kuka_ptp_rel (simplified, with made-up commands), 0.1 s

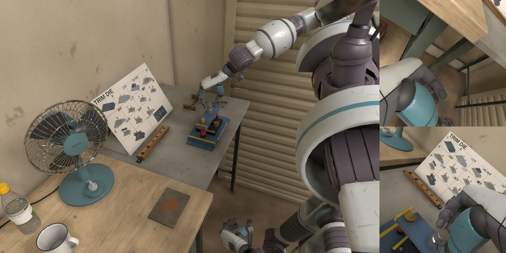R joints 61 98 -71 138 47 -41 48, 455 -388 1031, 4 0 -100, 98 21 4, 22, tips 21 36 152, 34 79 154, 8 78 154. L joints -16 49 -37 127 35 -24 78, 221 25 778, -20 -90 -39, -87 -2 49, 40, tips 21 -27 153, 30 -88 155, 6 -88 154. Torso joints 548. Base. Camera 211 596 1695, 26 -74 -62, -95 -31 -4

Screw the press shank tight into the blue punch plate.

R: PTP_REL {A1 -1.07, A2 0.05, A3 1.34, A4 -1.51, A5 7.69, A6 2.15, A7 -11.05}
R: GRIP(23.8)
R: SET_middle({middle_x -0.1, middle_y 1.3, middle_z -0.4})
